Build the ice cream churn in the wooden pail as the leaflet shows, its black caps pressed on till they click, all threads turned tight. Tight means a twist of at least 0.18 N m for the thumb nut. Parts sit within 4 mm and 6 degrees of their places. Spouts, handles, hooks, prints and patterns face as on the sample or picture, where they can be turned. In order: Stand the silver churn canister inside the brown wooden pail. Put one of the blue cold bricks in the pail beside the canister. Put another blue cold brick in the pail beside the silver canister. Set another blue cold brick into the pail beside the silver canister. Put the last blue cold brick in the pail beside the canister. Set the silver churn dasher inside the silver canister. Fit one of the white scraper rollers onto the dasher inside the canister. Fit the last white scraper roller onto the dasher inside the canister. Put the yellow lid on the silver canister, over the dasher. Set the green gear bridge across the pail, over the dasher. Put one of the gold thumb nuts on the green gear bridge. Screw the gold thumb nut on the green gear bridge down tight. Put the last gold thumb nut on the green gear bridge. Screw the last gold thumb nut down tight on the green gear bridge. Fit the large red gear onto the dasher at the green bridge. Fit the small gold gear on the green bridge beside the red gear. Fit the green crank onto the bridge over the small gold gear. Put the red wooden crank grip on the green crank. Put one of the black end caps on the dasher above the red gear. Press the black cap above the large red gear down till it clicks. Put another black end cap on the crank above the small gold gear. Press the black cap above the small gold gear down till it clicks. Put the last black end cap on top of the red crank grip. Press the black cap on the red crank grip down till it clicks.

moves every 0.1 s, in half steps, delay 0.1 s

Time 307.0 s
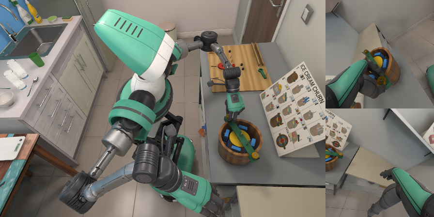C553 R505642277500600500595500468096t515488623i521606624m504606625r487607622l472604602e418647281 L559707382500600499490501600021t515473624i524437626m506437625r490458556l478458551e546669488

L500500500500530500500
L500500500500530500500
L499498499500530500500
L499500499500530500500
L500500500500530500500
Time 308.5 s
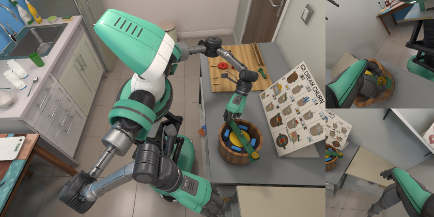C553 R506642277500600500595500468096t515488623i521606624m504606625r487607622l472604602e417647281 L559707382499600499556501583020t517473625i523437626m505439625r490457555l478458551e550672478

L500500500500510500500
L499500499500510500500
L499498499500510500500e504494493
L499498499500512500500t498466487
L500500500500512500500
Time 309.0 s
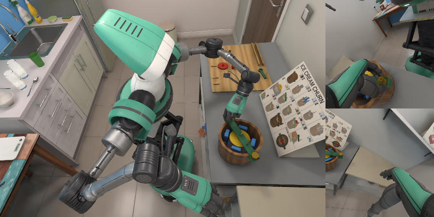C553 R506641277500600500595500468096t515488623i521606624m504606625r487607622l472604602e417647281 L559707382499600499563501578020t517473625i523437626m505439625r490457555l478458551e551672476

L499500501500510500500
L497500500500510500500
L499500499500512500500t497466486
L500500500500500500500
hold
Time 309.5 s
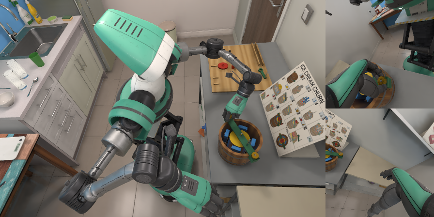C553 R506641277500600500595500468096t515488623i521606624m504606625r487607622l472604602e418647281 L559707382499600499569501572020t517473625i523437626m505439625r490457555l478458551e552672474

hold
hold
Lt497466486i498519493m501513494
hold
L500498500500508500500
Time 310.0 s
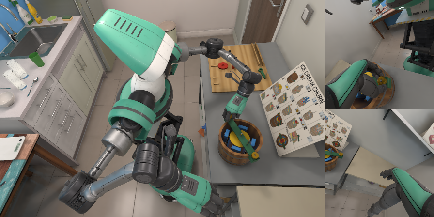C553 R505642277500600500595500468096t515488623i521606624m504606625r487607622l472604602e418647281 L559707382499600499567501574020t516473625i524437626m506438625r490457555l478458551e551672474

L499498501500518500500
L497498500500520500500
hold
hold
hold
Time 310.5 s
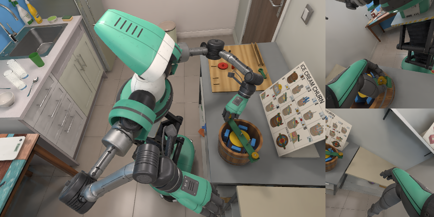C553 R506642277500600500595500468096t515488623i521606624m504606625r487607622l472604602e418647281 L559707382499600499574501567020t516473625i525438626m506438625r490457555l478458551e552672472

L497498500500512500500
L497498500500522500500t496466486
L497498500500520500500
hold
hold
Lt497474491i497514495m500510496
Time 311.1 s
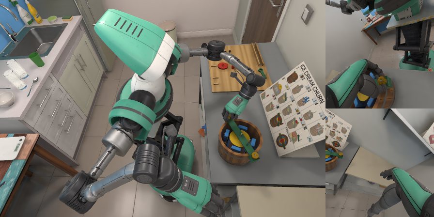C553 R506642277500600500595500468096t515488623i521606624m504606625r487607622l472604602e418647281 L559707382499600499580501560020t516473625i524438626m506438625r490457555l478458551e553672470

Lt498491498i499505499m500504499
Lt500501500i500499500m500499500
Lt500501500
Lt499501500i500498500m500498500
Lt499501500i500498500m500497500
Lt499504499i500493499m500494499r500501501l500501501
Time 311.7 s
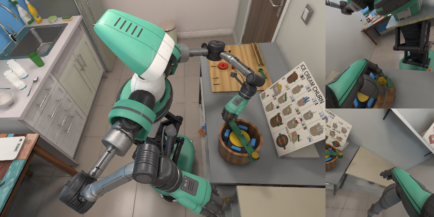C553 R505642277500600500595500468096t515488623i521606624m504606625r487607622l472604602e418647281 L559707382499600499581501559025t517476625i524436626m506436626r490457555l478458551e553672469

Lt498507499i500491500m500490500r500501502
Lt498504499m500493500r500502506l501502505
Lt499501500i500497500r500501504l501501504
Lt500498500r500502507l501501506
Lt500498500r500501505
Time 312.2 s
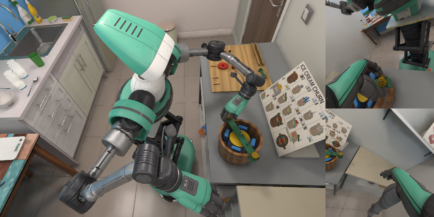C553 R505642277500600500595500468096t515488623i521606624m504606625r487607622l472604602e418647281 L559707382499600499581501559039t515481624i524427626m506427625r490459561l478460555e553672469

Lr500501504l500501504
Lr500500502l500500502
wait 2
L499486501
L501470504t500502500i499497500m500497500
L504450518499498499500t500508500i499491500m500491500
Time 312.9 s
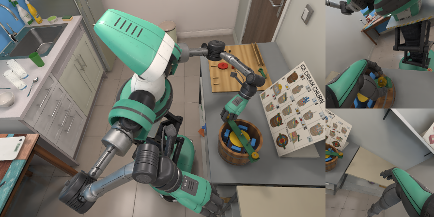C553 R505642277500600500595500468096t515488623i521606624m504606625r487607622l472604602e418647281 L559706382499600499581501559037t515480624i524427626m506427625r490460566l478461560e553672469

L508442538t500513500i500486500m500486500
L512466571500494500500t500517500i500483500m500484500e485480558
L515500596501492501500t500518500i500484500m500484500e471490584
L518524610501490501500t500512500m500489500
L520528611500490500500
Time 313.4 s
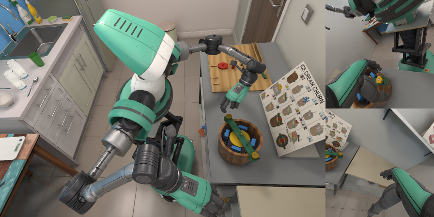C553 R505642276500600500595500468096t515488623i521606624m504606625r487607622l472604602e418647281 L561698394500600498578501562074t515497625i524408626m506408626r490460566l478461560e550668480

L520528609500490500500
L520528609501492501500
L517530609501492501500
L518530610503490500500
L520528609501490499500
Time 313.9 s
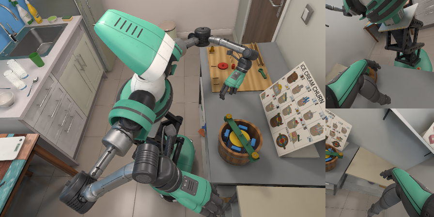C553 R505641277500600500595500468096t515488623i521606624m504606625r487607622l472604602e418647281 L566705422500600498573501568086t515504624i524403626m506403625r490460566l478461560e537668501

L520528609500492500500
L518528607500492500500
L518530607501490501500
L518528607501490501500
L518530610501490501500
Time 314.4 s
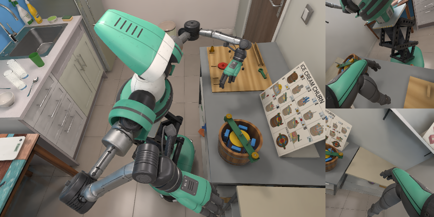C553 R505641277500600500595500468096t515488623i521606624m504606625r487607622l472604602e418647281 L570712449500600498567501574086t515504624i524403626m506403625r490460566l478461560e523664513

L518528610501492499500
L520530609501492499500
L518528607500490500500
L518528607501490501500
L518528607503490500500
